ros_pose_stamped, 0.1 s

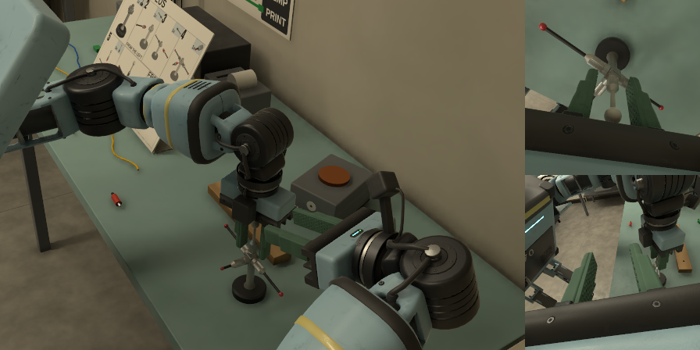R 582 -147 296, -41 87 -28, 90 43 1, 40. L 609 28 107, 0 0 -100, 58 -81 0, 35. Base. Camera 326 -667 779, 31 75 -58, 94 -33 8
right_pose: {position: {x: 0.5821, y: -0.1470, z: 0.2964}, orientation: {x: -0.425, y: -0.679, z: -0.323, w: 0.505}}
right_gripper: {position: 0.0403}
left_pose: {position: {x: 0.6089, y: 0.0279, z: 0.1067}, orientation: {x: 0.952, y: 0.305, z: 0.002, w: 0.000}}
left_gripper: {position: 0.0350}
base: {forward: 0.0000, left: 0.0000, turn_left: 0.000}

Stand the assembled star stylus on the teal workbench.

right_pose: {position: {x: 0.5818, y: -0.1470, z: 0.2969}, orientation: {x: -0.425, y: -0.679, z: -0.323, w: 0.505}}
left_pose: {position: {x: 0.6088, y: 0.0279, z: 0.1075}, orientation: {x: 0.953, y: 0.304, z: 0.004, w: 0.001}}
left_gripper: {position: 0.0408}
base: {forward: 0.0001, left: 0.0000, turn_left: 0.000}
